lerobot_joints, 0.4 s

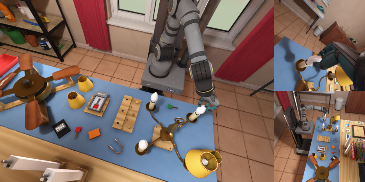R joints -27 -4 -3 115 36 49 -68, 369 232 1010, -1 -1 -100, 30 95 -1, 11, tips 11 23 104, 12 57 105, 6 37 56. Torso joints 497. Base. Camera 704 -23 1511, -54 -10 -83, -27 96 6
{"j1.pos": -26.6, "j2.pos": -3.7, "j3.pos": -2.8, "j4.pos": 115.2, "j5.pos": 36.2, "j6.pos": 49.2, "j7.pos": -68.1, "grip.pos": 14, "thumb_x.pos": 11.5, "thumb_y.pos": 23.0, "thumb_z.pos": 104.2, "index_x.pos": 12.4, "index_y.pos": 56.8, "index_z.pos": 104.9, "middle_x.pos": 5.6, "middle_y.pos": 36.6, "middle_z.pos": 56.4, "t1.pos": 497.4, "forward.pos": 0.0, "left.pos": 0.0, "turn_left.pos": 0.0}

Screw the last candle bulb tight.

{"j1.pos": -13.5, "j2.pos": -13.3, "j3.pos": 22.4, "j4.pos": 123.7, "j5.pos": -3.9, "j6.pos": 32.6, "j7.pos": 14.9, "grip.pos": 0, "thumb_x.pos": 13.8, "thumb_y.pos": 33.7, "thumb_z.pos": 101.6, "index_x.pos": 14.1, "index_y.pos": 45.0, "index_z.pos": 101.9, "middle_x.pos": 5.6, "middle_y.pos": 36.6, "middle_z.pos": 54.7, "t1.pos": 497.3, "forward.pos": -0.1, "left.pos": 0.0, "turn_left.pos": 0.0}
